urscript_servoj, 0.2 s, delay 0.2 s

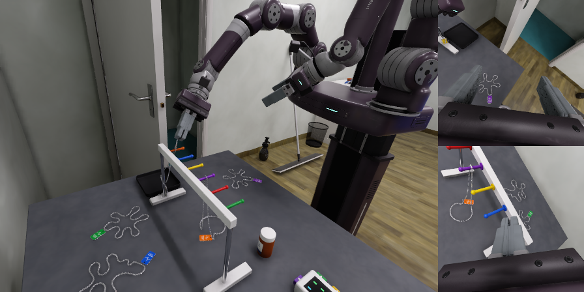R joints -11 41 37 59 87 28 23, 638 28 1039, 48 57 -66, 85 -14 50, 3. L joints -14 -6 32 139 -54 -41 -151, 337 -3 1134, 42 -65 -63, -74 -65 18, 94. Torso joints 819. Base. Camera 752 590 1292, -34 -83 -44, -93 35 6
servoj([-0.1883, 0.7129, 0.6421, 1.0365, 1.5220, 0.4922, 0.3959]) # right
rq_move(248) # right
servoj([-0.2485, -0.1074, 0.5584, 2.4269, -0.9452, -0.7132, -2.6337]) # left
rq_move(0) # left
set_torso([0.819])
set_base([0.000, 0.000, 0.0000])

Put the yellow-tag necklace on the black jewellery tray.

servoj([-0.1875, 0.6844, 0.6559, 1.0548, 1.5283, 0.4926, 0.3880]) # right
rq_move(240) # right
set_base([0.000, 0.000, 0.0001])
